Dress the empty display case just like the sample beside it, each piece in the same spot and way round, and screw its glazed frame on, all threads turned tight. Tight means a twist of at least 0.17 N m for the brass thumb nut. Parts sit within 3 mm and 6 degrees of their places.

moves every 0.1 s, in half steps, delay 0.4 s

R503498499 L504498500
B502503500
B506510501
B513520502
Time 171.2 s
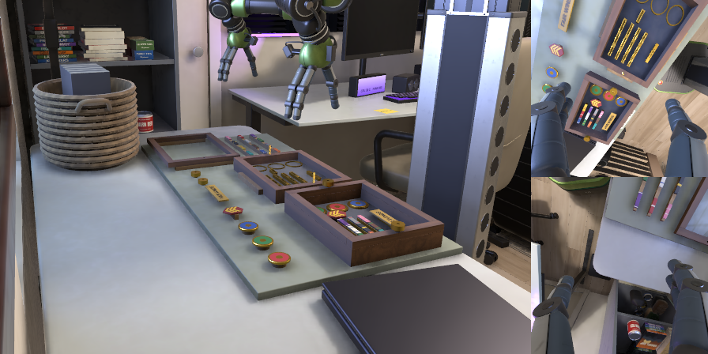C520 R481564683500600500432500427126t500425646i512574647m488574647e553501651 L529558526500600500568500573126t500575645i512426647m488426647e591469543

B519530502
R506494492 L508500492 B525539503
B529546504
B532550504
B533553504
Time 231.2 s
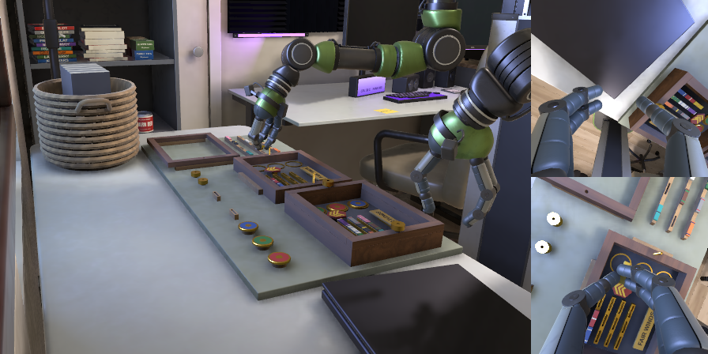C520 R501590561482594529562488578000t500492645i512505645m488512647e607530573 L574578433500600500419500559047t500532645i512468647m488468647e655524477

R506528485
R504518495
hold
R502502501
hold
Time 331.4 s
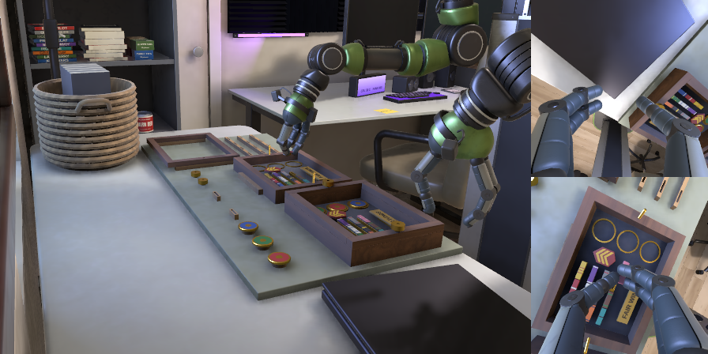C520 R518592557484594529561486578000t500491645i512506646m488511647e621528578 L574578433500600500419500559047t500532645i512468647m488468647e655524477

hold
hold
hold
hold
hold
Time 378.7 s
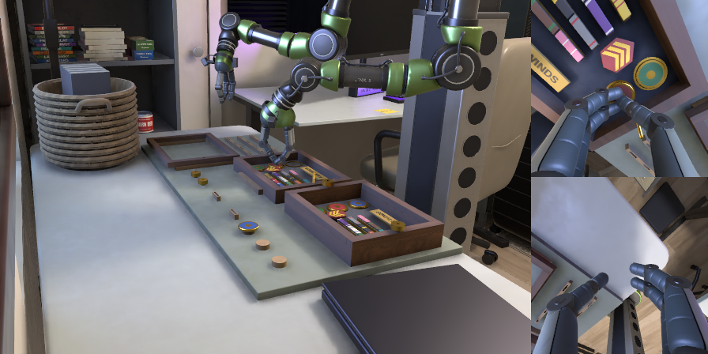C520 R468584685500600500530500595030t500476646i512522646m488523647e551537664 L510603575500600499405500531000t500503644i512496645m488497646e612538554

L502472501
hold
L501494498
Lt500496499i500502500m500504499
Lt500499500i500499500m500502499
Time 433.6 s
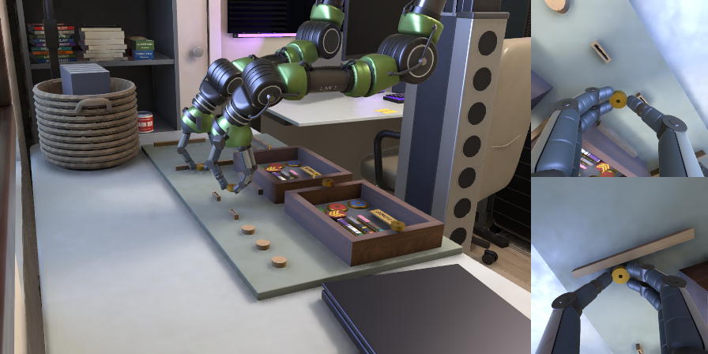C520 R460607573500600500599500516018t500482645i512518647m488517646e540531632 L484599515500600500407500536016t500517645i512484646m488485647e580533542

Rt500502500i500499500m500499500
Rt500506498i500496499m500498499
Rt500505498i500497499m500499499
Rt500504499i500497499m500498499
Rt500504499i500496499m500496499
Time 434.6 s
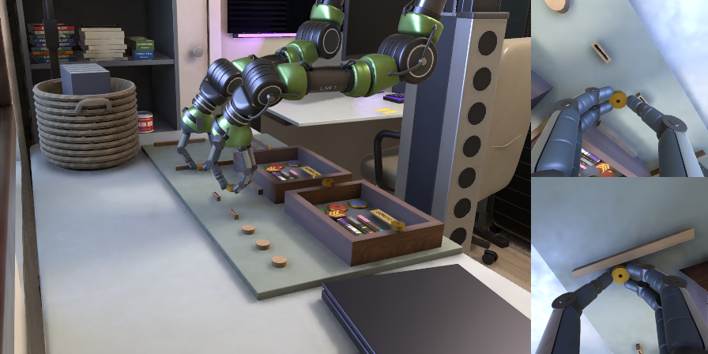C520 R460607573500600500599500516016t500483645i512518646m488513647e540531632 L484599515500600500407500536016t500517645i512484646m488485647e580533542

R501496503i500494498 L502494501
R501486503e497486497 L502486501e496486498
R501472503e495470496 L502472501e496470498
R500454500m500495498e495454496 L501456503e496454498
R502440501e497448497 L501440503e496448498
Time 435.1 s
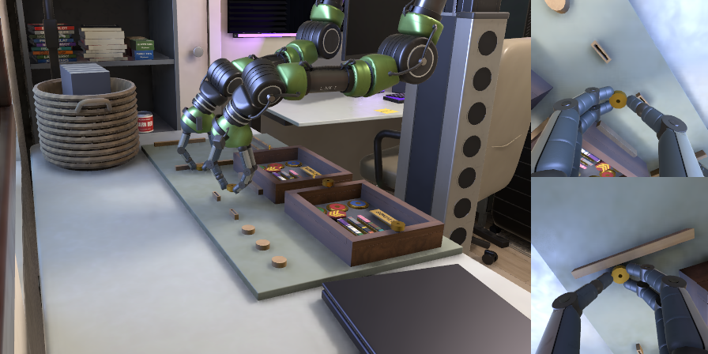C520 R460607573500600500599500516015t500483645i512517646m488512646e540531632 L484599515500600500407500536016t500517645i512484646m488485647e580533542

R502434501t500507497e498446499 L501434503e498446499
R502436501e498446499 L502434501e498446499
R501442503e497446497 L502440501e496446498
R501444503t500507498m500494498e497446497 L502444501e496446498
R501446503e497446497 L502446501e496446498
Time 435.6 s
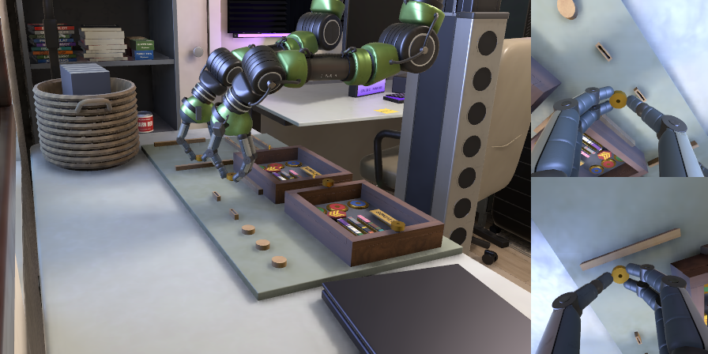C520 R460597573500600500599500516015t500483645i512517646m488512646e541523632 L484589515500600500407500536016t500517645i512484646m488485647e581525542

R502446501e497446497 L502446501e496446498
R502448501e497446497 L502448501e496446498
R502448501i500493498e497446497 L502448501e496446498
R502446501e497446497 L501446503e496446498
R502446501e497446497 L501446503e496446498
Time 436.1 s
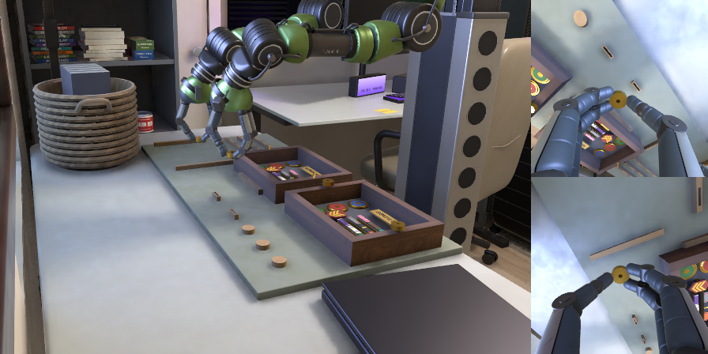C520 R460586573500600500599500516015t500483645i512517646m488512646e541512632 L484578515500600500407500536016t500517645i512484646m488485647e581514542

R502450501e495444496 L501450503e496446498
R502460501e493444495 L502460501e494446498
R501474503e493460495 L502474501e494462498
hold
hold
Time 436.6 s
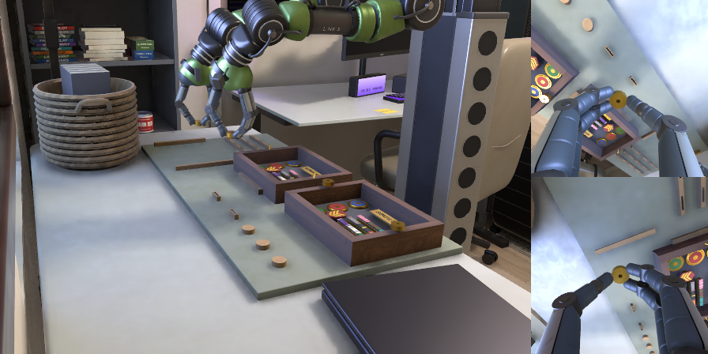C520 R460575573500600500599500516015t500483645i512517646m488512646e541501632 L484567515500600500407500536016t500517645i512484646m488485647e581503542

hold
R522502505500496500500 L523504507500494500500
R546508510500488500500 L546514515500490500500
R577516517500480500500 L576530525500482500500
R600522524501474498500 L597538532498476499500
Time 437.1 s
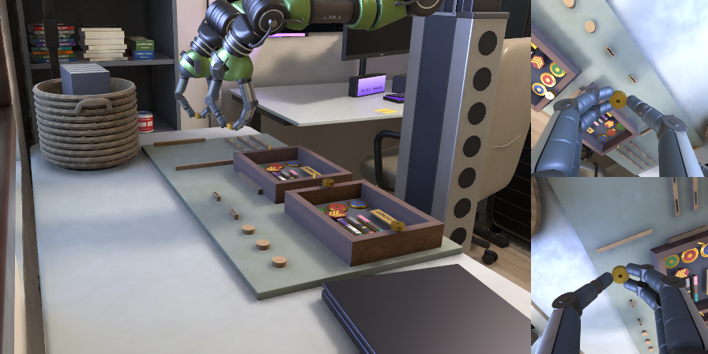C520 R460572573500600500599500516015t500483645i512517646m488512646e540496632 L484564515500600500407500536016t500517645i512484646m488485647e580498542

R615526526501470498500 L613544536499472497500
R620528528501466498500 L619546537499470497500i500506498
R623530527501466498500 L619548537499468497500
R621530527501466498500 L619550537499468497500
R617530527501468498500 L615548535501470498500
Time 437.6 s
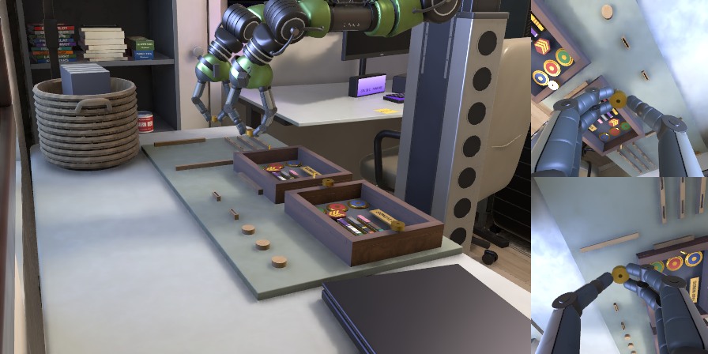C520 R473575575501600500596499527015t500483645i512517646m488512646e548500638 L497569519500600500403500526016t500517645i512484646m488485647e591501547

R607532525499470497500 L607548534501474498500
R578540520499478497500 L581552525498480499500
R547546511 L550556516498488499500
R520544504 L521550507
R506536500 L507538503
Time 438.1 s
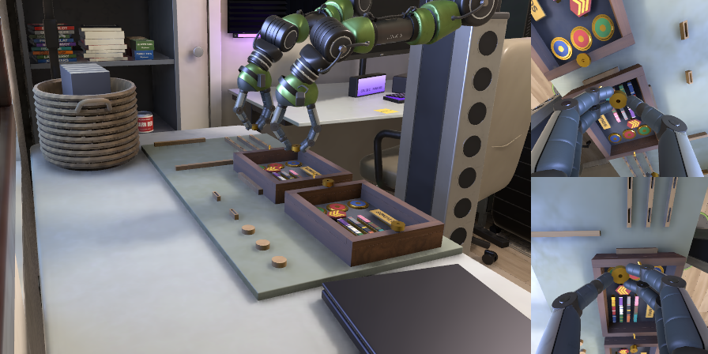C520 R498581581501600502587498550015t500483645i512517646m488512646e564503652 L522580526502600500400502504016t500517645i512484646m488485647e614503556

R500522500 L502522501
hold
hold
hold
hold
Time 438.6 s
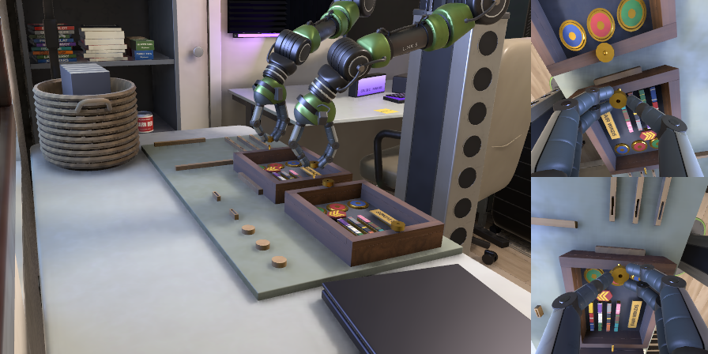C520 R506590583502600501583497556015t500483645i512517646m488512646e568503657 L530590529502600500400502496016t500518645i512484646m488485647e621503559

hold
hold
hold
hold
hold
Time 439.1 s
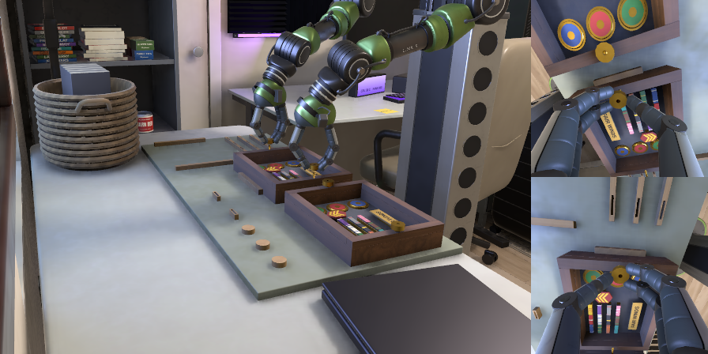C520 R506591583502600501583498556015t500483645i512517646m488512646e567503656 L530591529502600500400502496016t500517645i512484646m488485647e621503559

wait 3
R502500501502498501500 L502500501502500501500
R503500503503498503500 L502504501504500502500
R503500503 L502504501
R503502503 L502504501
L502504501
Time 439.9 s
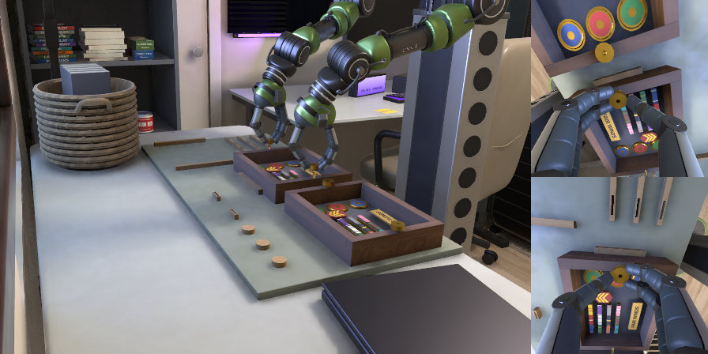C520 R506591583502600501583497556015t500483645i512517646m488512646e567503656 L530591529502600500400502497016t500518645i512484646m488485647e621503559

R502502501
R502502501 L500502500
R502504501 L500502500
R502506501 L502506501
R502508501 L502508501
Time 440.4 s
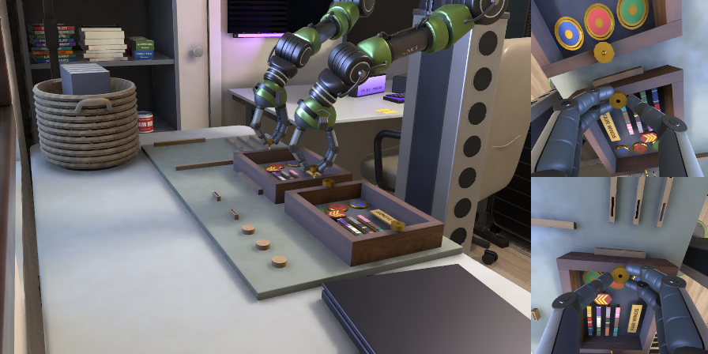C520 R506591583501600502582498557015t500483645i512517646m488512646e567503656 L530592529502600501400502497016t500518645i512484646m488485647e621503559

R501510503 L502510501
R501510503 L501510503
R502508501 L501508503
R502504501
hold
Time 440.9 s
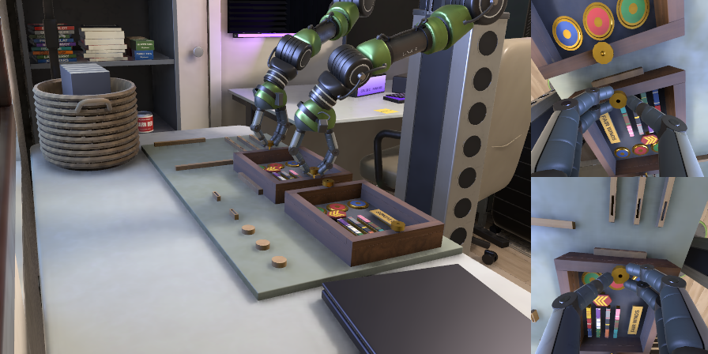C520 R506593583501600503582498557015t500483645i512517646m488512646e567503656 L530593529502600501400502497016t500518645i512484646m488485647e620503559

R502496501 L502498501
hold
hold
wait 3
R500498504497500501500t500509497i500492497m500493497 L504498502499500502500t500491497i500508497m500508497
R501500507495506502500 L506498502497504503500
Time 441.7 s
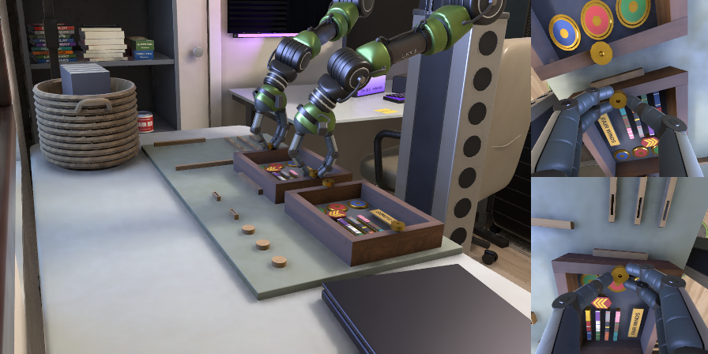C520 R506594583501600503582498557015t500483645i512517646m488512646e567503656 L530594529502600501400502497016t500517645i512484646m488485647e620503558

R502502510495534502500i500491497 L508498501497532503500
R501500507497564501500 L506498502499562502500
R502500505500590500500t500510497 L504498502499590502500
R500500504502612501500i500493498m500494498 L502498501501612503500i500506498m500505498
R500500504502628501500 L502498501502628501500
R500498504501638503500 L502498501502638501500
R501498503501640503500 L502498501502640501500
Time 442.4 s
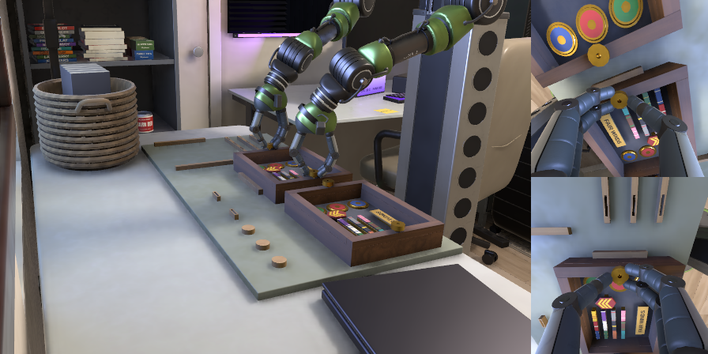C520 R506594583501600500590500543014t500482645i512516646m488511646e567503656 L530594529501600500401501511016t500519645i512485646m488487646e620503559

R501498503502640501500 L502496501502640501500t500489496
R502498501502640501500 L502496501503640499500
R502498501503640499500 L502496501501642498500
R504498502503640499500 L501496498501642498500
R504498502501640498500 L501496498501640498500
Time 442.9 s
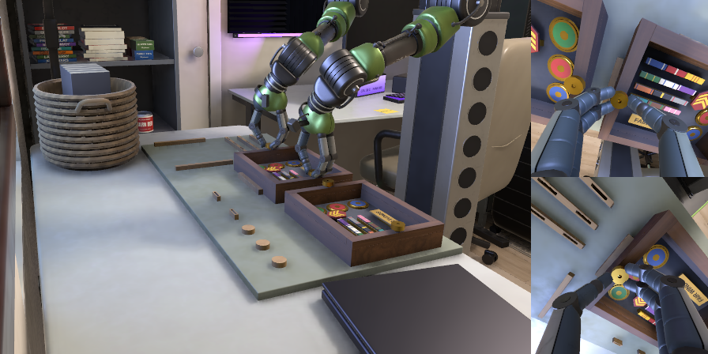C520 R506594584500600499585499447014t500483645i512516646m488512646e559502642 L530594529500600499455501589016t500518645i512485646m488486646e606503552

R503498499501640498500 L501496498501640498500
R503498499501640498500 L500496500501640498500
R503498499499640497500 L500496500499642497500
R503498497498642499500 L500496500499642497500
R502498496498642499500 L500496500499640497500
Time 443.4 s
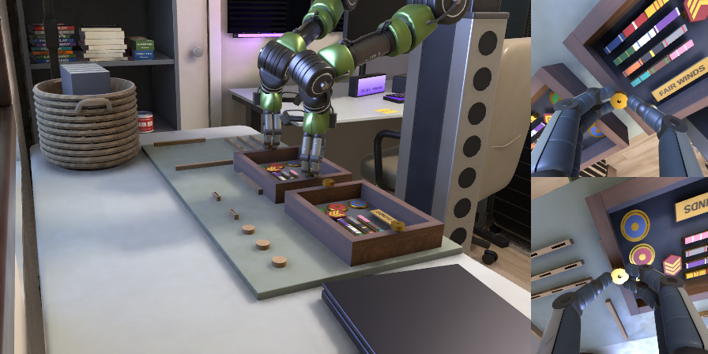C520 R505594584499600500510500400014t500482645i512516646m488511646e550498631 L530594529499600499543501590016t500518645i512485646m488486646e594502547

R502498496498642499500 L500496500499640497500
R500498496498640499500 L500496500498640499500
R500498496496642500500 L500496500498642499500
R500498496496642500500 L500496500498642499500
R498498495497642501500 L500496500498642499500
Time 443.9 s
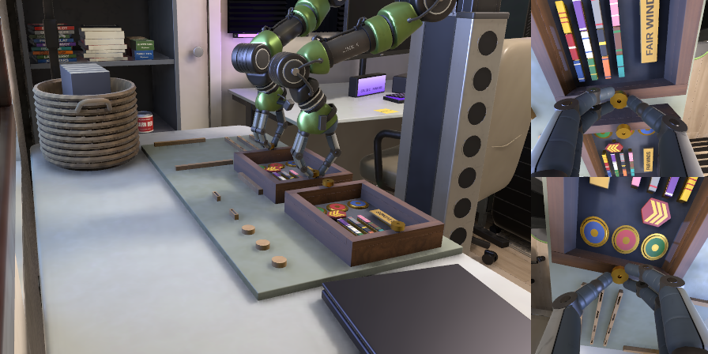C520 R506594584499600501414500448014t500482645i512516646m488511646e543497631 L531595529499600500600501501015t500518645i512485646m488486646e589501549

R497498497497642501500 L502496501498642499500
R497498497497642501500 L502496501498642499500
R497498497497642503500 L502496501497642501500
R496498498497642503500 L501498503497642501500
R496496498497638503500 L501496503497638501500
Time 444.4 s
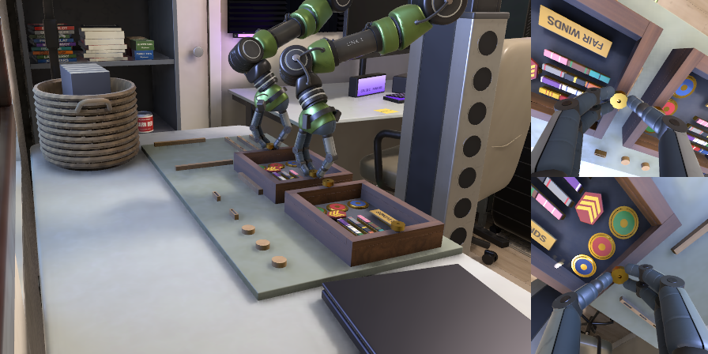C520 R506594584500600501407500536014t500482645i512515646m488511646e549500640 L530594529500600501562501421016t500518645i512485646m488486646e598503553

R496498500498628504500 L502496501499628502500
R496498500498616504500 L504498502499616502500
R496498500498590506500t500505498i500497499m500497499 L502498501498590504500t500495498i500503499m500503499
R496498500496554505500t500501500i500501500m500499500 L502496501497554503500t500501500i500500501m500501500
Rt500498500i500502500m500501500 Lt500502500i500498500m500498500
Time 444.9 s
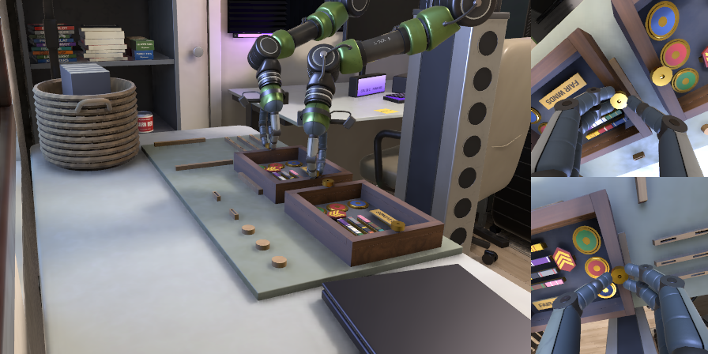C520 R506594584502600502492498600014t500482645i512516646m488511646e564503654 L530595529501600501457501410015t500518645i512485646m488486646e617503555

R497500501498508504500t500497500i500503500m500503500 L500498500499508502500t500503500i500497500m500497500
R497500501t500496500i500504500m500504500 Lt500503500i500496500m500496500
Rt500495500i500505500m500509500 Lt500503500i500496500m500496500
Rt500497500m500510500 Lt500502500i500497500m500495500
Rm500507500 L502498501i500497500
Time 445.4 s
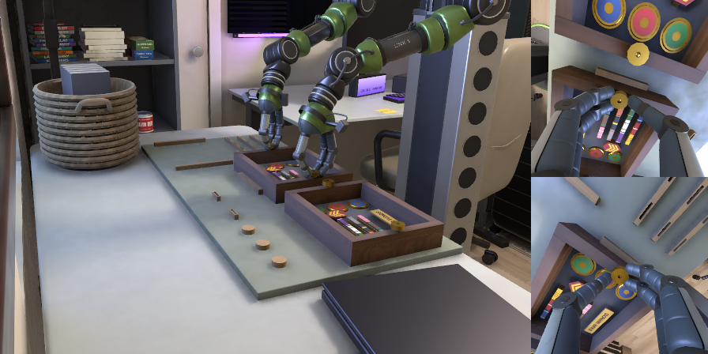C520 R506594584501600500539499592017t500481646i512517646m488513646e568503657 L531594529501600500420500440018t500520645i512484646m488485646e621503557

Rm500503500 Lm500497500
hold
R501498503500482500500m500499500 L502498501500484500500
R501500503500450500500 L502500501500452500500i500499500
R500500500500420500500 L502500501500420500500
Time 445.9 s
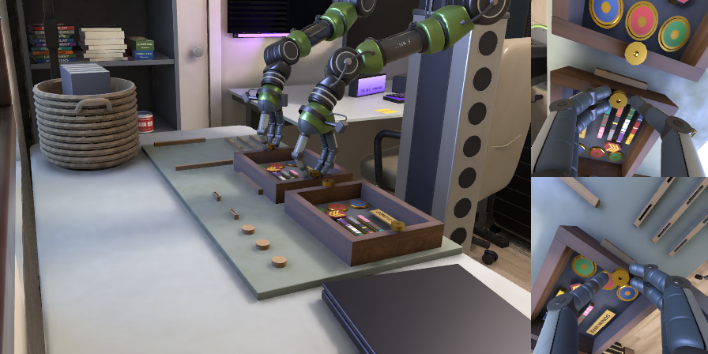C520 R506594584500600500540500591029t500476646i512522646m488523646e568503657 L530594529500600500419500441027t500523645i512479646m488479646e621503557

R501498498500394500500 L500498500500394500500
R499498497498376499500 L500498500497378501500
R499496497498366499500 L498496499497366501500
R501498498498362499500 L498498499498362499500
R501496498498360499500 L500498500498360499500
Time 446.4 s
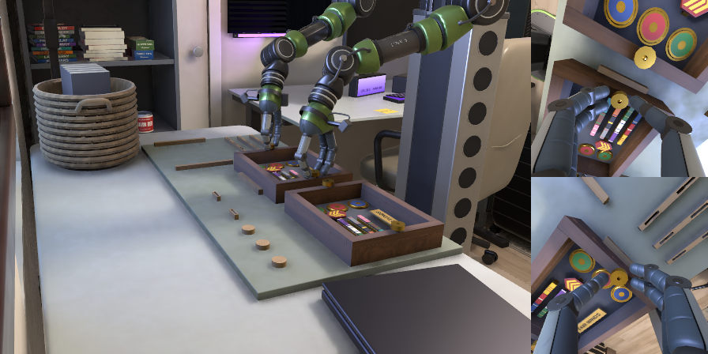C520 R506595584500600501512499599029t500476646i512522646m488522646e565503654 L531594529500600501440501420029t500523645i512478646m488478646e618503556

R502498501499360497500 L500498500498360499500
R502498501501360498500 L502498501501360498500
R502498501501360498500 L502498501501362498500
R503496499503360499500 L502498501501362498500
R502496501503360499500 L502498501501362498500
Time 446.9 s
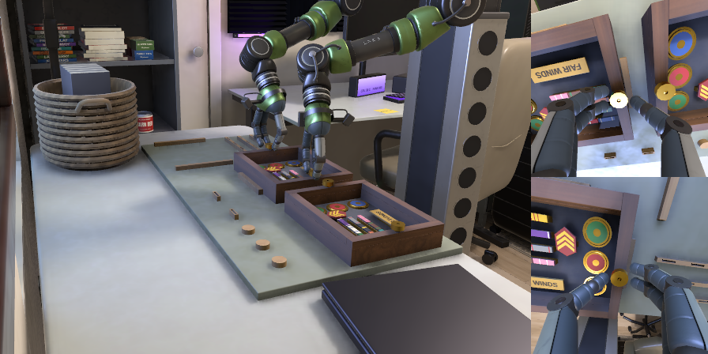C520 R506595584499600500424499565029t500476646i512522646m488522646e552501644 L530594529499600500532500405029t500523645i512477646m488478646e602503553

R504496502503360499500 L503496499501360498500
R504498502501360498500 L503496499501360498500
R504498500501360498500 L503498499501362498500
R503498499502360501500 L504498502500362500500
R502498501502360501500 L504498502500362500500
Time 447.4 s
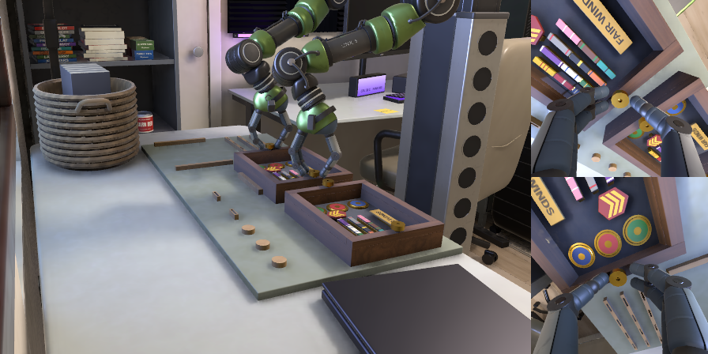C520 R505595584499600500405499469029t500476646i512522646m488522646e543497631 L530595529499600500597501478029t500523645i512477646m488478646e589501549

R504498502502360501500 L504498502502360501500
R503498503502360501500 L504498502502360501500
R503498503502360501500 L501498503502360501500
R501498503502360501500 L503498503502362501500
R501498503502360501500 L503498503502362501500
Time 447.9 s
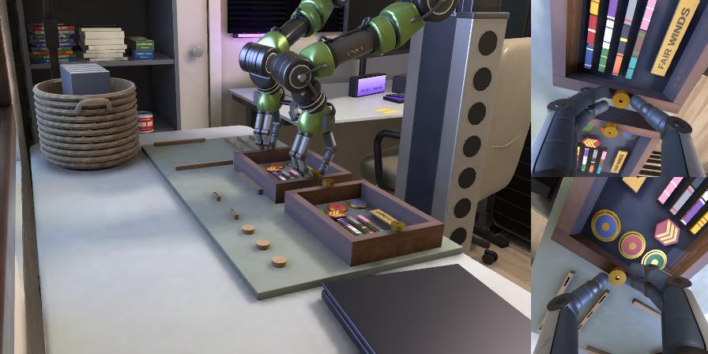C520 R506595583500600499476499403029t500476646i512522646m488522646e547497628 L530594528500600499571501571029t500523645i512477646m488478646e591501547

R502498505499360502500 L503498503500362500500
R502498505499360502500 L501498503500360500500
R502498505499360502500 L501498503499360502500
R501498503499360502500t500503500i500498500m500498500 L503498503499362502500t500498500i500502500m500502500
R501498503499370502500t500505500i500495500m500495500 L503498503499372502500t500495500i500505500m500505500
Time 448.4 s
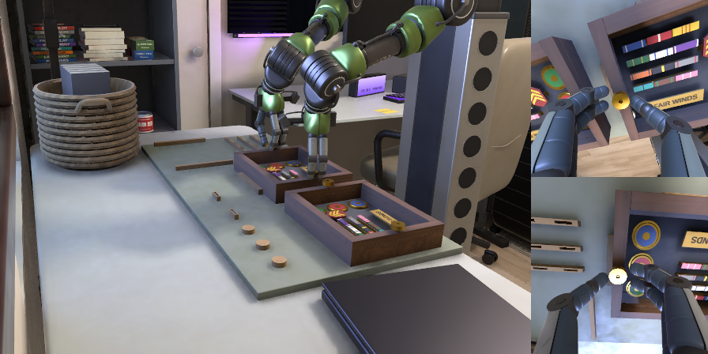C520 R506594583501600500563500422029t500476646i512522646m488522646e556501637 L530594528500600499487501599029t500523645i512477646m488478646e602503550

R502498501497384501500t500505500 L501498503499384502500
R499498502497400501500t500506500i500495500m500495500 L499498502498400504500t500498500i500505500m500505500
R497498501497432501500t500501500i500495500m500495500 L497498501498432504500t500501500i500505500m500505500
R498498499498464504500t500500499i500495500m500495500 L499498502498464504500i500505500m500505500
R502500501499486502500i500495500m500501500 Li500505500m500505500
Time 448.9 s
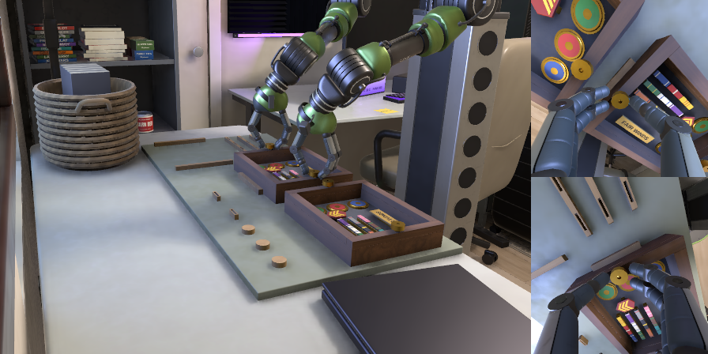C520 R506594584501600501598499521024t500479646i512520646m488520646e566503654 L531594529502600500406501534024t500521645i512480646m488480646e618503558

Rt500505498i500499499m500498499 Lt500497499i500501499m500501499
Rt500509498i500496498m500495498 Lt500493498i500503498m500504498
Rt500510498i500495498m500494498 Lt500489496i500506497m500507497
Rt500507498i500495498m500495498 Lt500489496i500508497m500508497
R502498501t500507498i500494498m500494498 L502498501m500509497
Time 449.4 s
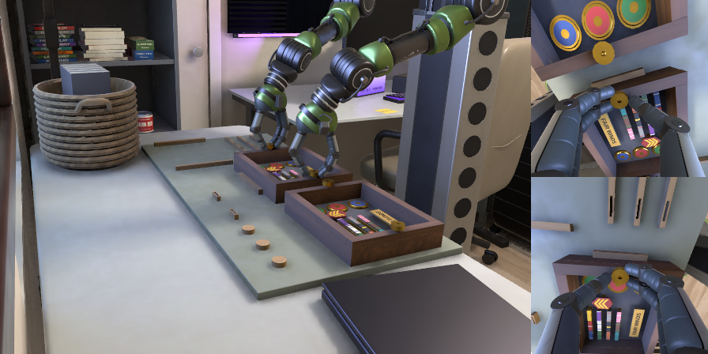C520 R506594584500600500583500556019t500480645i512515647m488516647e568503657 L531594529500600500400500496019t500522646i512485647m488485647e621503559

R502498501500506500500 L502498501500506500500t500492497
R504500502500532500500 L504498502500532500500
R504500502500562500500 L502498501500562500500
R502500501500590500500 L502498501500590500500
R502498501499612502500t500509497i500494498 L500498500500612500500
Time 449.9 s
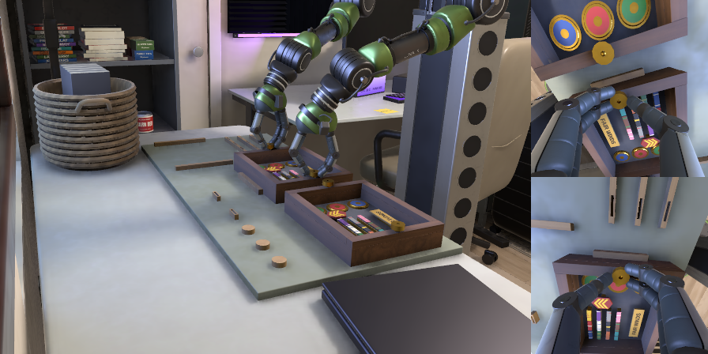C520 R506594584500600500583500556016t500483645i512516646m488515646e568503657 L530594529500600500400500497016t500518645i512486646m488485646e621503559

R502498501499628502500t500511496i500493498m500494498 L500498500502626501500
R502498501501638503500 L500498500502636501500
R500498500502642501500 L500498500502640501500
R501498498502642501500t500511496 L500498500502640501500
R503498499502642501500i500493497 L500498500502640501500
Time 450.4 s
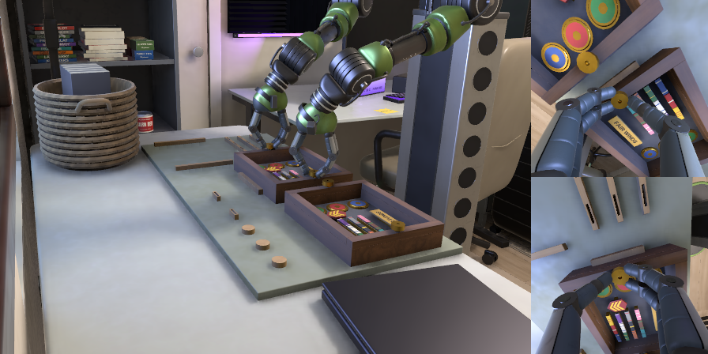C520 R506594584501600500600499505015t500482645i512514646m488514646e564503651 L531594529501600499413501549016t500519645i512486646m488487646e614503557

R503498499502640501500 L502498501501640498500
R503498499501640498500 L502498501501640498500
R501498498501642498500 L503498499499640497500
R501498498501642498500 L503498499499640497500
R501498498501642498500 L503498499499640497500
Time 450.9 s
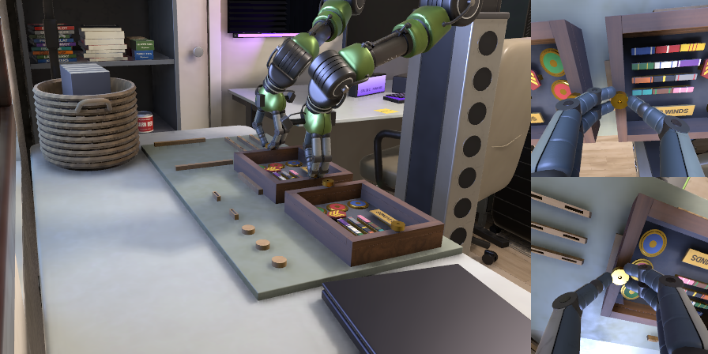C520 R506595584500600499557499418014t500483645i512514646m488514646e555500635 L530595529499600499495501600016t500519645i512487646m488487646e599503549

R501498498501642498500 L500498500499638497500
R501498498499642497500 L500498500499638497500
R499496497499642497500 L502496501499638497500
R499498497498640499500 L502496501499640497500
R499498497498642499500 L503498499498640499500
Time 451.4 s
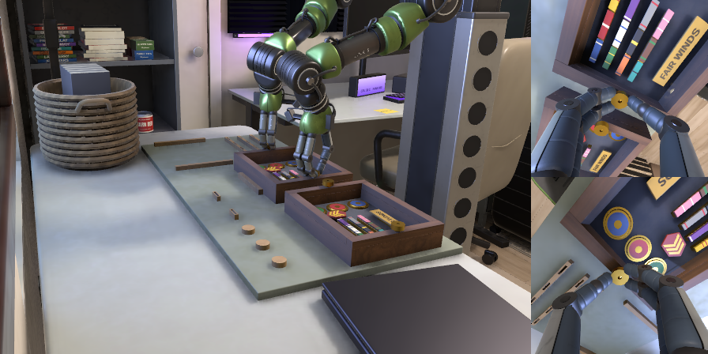C520 R506595584499600500460499408014t500482645i512514646m488513646e545496628 L530595529499600500582501557015t500519644i512487646m488487646e589501547

R499498497498642499500 L501498498500640500500
R499496497498642499500 L501498498498640499500
R499498497498642499500 L503496499498640499500
R499498497497642501500 L503498499498640499500
R498498499497642501500 L503498499498638499500
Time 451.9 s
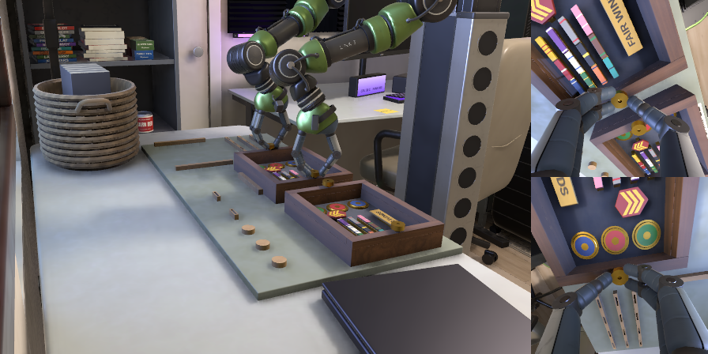C520 R506595584499600501401499486014t500482645i512514646m488513646e545498635 L530595529499600500592501461015t500519644i512486646m488487646e593502551

R498496499497642501500 L502498501498638499500
R498498499497642501500 L502498501497638501500
R498498499497640503500 L502498501499636502500
R499498502497628503500 L503498499499626502500
R499498502497618503500 L503498499499614502500
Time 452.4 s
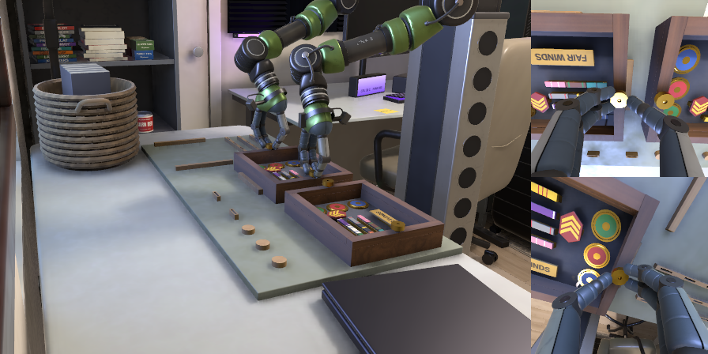C520 R506595584500600502429499570014t500482645i512514646m488514646e554502645 L530595529500600501525501403015t500518644i512486646m488487646e605503554

R500496500497590503500t500506498i500497499m500498499 L503498499499588502500t500496499i500504499m500503499
R500498500497556503500t500501500i500501500m500500501 L501498498499554502500t500499500i500499500m500501500
Rt500498500i500501500m500501500 Lt500502500i500498500m500499500
Rt500497500i500502500m500502500 Lt500503500i500497500m500498500
R500498500t500496500i500504500m500504500 Lt500504500i500497500m500497500
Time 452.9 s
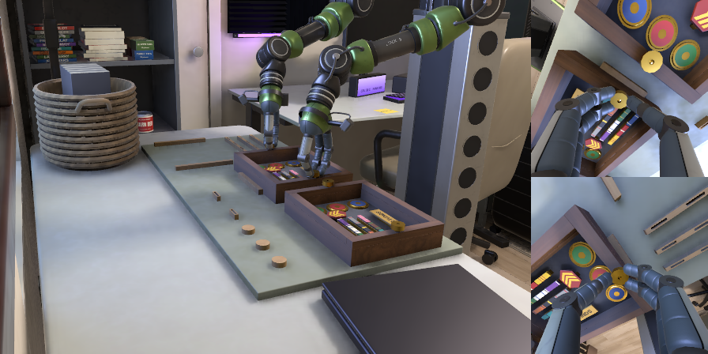C520 R506595584501600502525498597014t500482645i512514646m488514646e567503656 L530595529501600500430501429015t500518644i512486646m488487646e620503556

Rt500496500i500506500m500507500 L504500502502498501500t500502500m500498499
Rm500507500 Lt500499500m500498499
Ri500504500m500504500 Lt500499500
hold
Lt500501501i500497500m500496501
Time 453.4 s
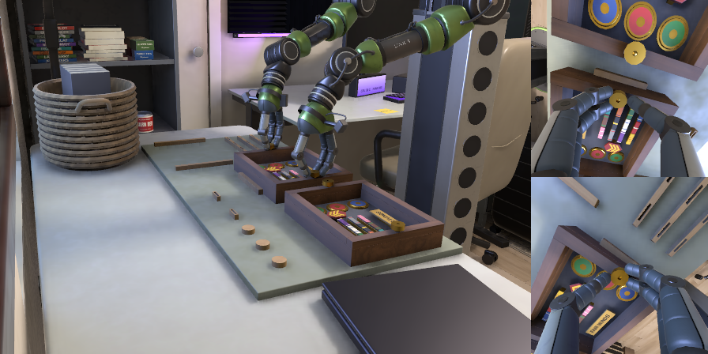C520 R506595584500600500541500591020t500479645i512516646m488516646e568503657 L530594529500600499419500442021t500521644i512482646m488483647e621503557

R501500503500482500500 L501500503500482500500t500502501
R501500503500450500500 L502500501500450500500
R500500500500420500500 L500498500500420500500t500502500m500498500
R500498500500394500500 L500498500499394502500i500499500
R501498498498376499500 L500498500497378501500t500501500
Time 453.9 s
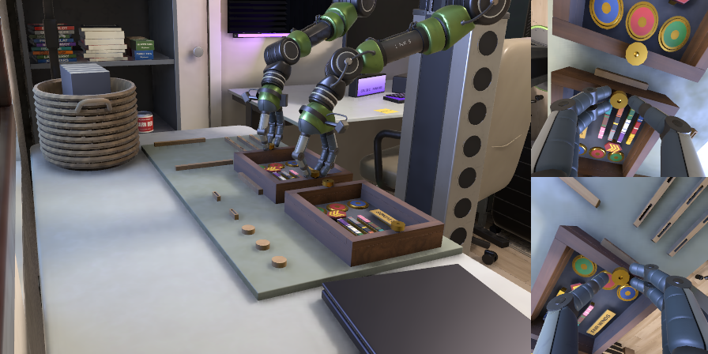C520 R506594584500600500540500592029t500476646i512522646m488522646e568503657 L531594529500600500419500441024t500521645i512480646m488480646e621503557

R501496498498366499500 L498498499497366501500
R501496498498360499500 L498498499498362499500
R501498498498360499500 L500498500498360499500
R500498500499360497500 L500498500500360500500
R500498500501360498500 L502498501500360500500
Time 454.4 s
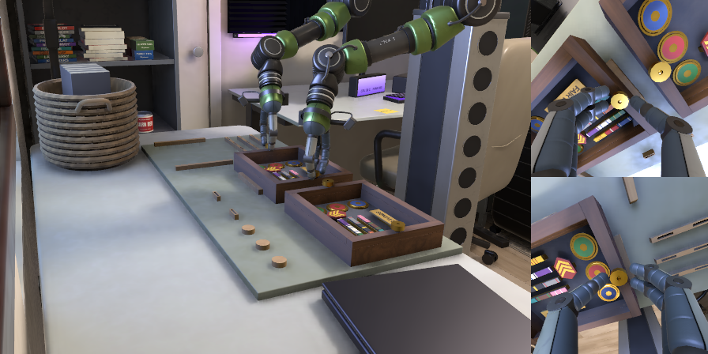C520 R506595584500600501466499594029t500476646i512522646m488522646e560503651 L531595529500600500482500402029t500524645i512478647m488478647e612503555

R502496501501360498500 L502496501501362498500
R503496499503360499500 L502496501501362498500
R504498502503360499500 L503498499501362498500
R504498502503360499500 L503498499501360498500
R504498502503360499500 L503498499501360498500
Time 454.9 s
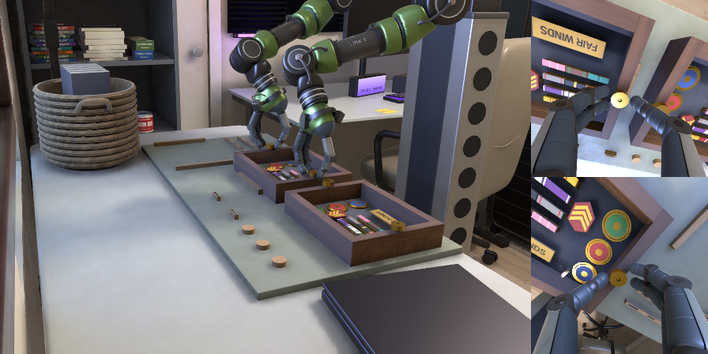C520 R505595584499600499405499530029t500476646i512522646m488522646e549500641 L530595529499600500567501426029t500524645i512478647m488478647e599503553

R503496499501360498500 L502498501503362499500
R503496499500360500500 L504498502502362501500
R504498502500360500500 L504498502500362500500
R503498503502360501500 L504498502500360500500
R503498503502360501500 L504498502502360501500
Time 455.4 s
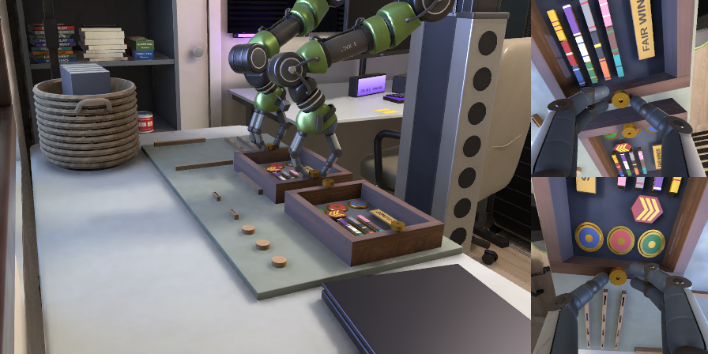C520 R505595584500600500425499434029t500476646i512522646m488522646e543496629 L530595529499600499598501518029t500524645i512477647m488478647e588501548

R503498503502360501500 L502498501502360501500
R503498503502360501500 L503498503502362501500
R501498503501360503500 L503498503502362501500
R501498503501360503500 L503498503502362501500
R503498503499360502500 L503498503502360501500
